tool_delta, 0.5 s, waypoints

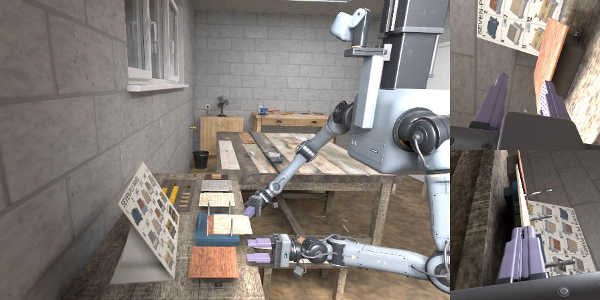R 109 556 1074, -47 0 -88, 0 -100 0, 2. L 96 517 759, -100 0 -4, 0 100 0, 42. Base. Camera 597, 1 24 97, 100 -3 0

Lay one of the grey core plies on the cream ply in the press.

R500500494500500500518 B500500500
